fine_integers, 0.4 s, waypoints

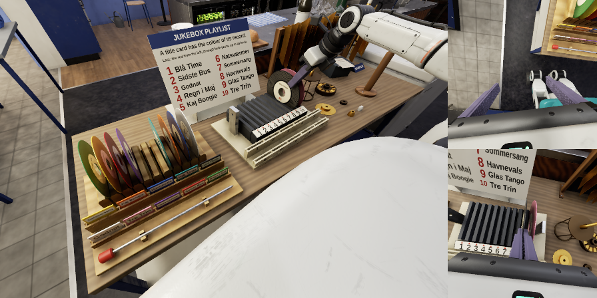R 452 -678 945, 47 -5 -88, -10 -99 0, 3. L 270 280 1062, 0 0 -100, 12 -99 0, 128. Base. Head -41 49. Camera 129 -51 1303, 50 -43 -75, -65 -76 0
45159,-67822,94532,30171,-1512,7606,263,27024,27980,106189,-31340,-1861,12,12800,0,0,0,-7095,8484

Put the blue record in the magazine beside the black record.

44888,-67838,95038,30166,-1506,7612,1274,27007,27995,106209,-31341,-1861,12,12800,-2,-3,-3,-7089,8463
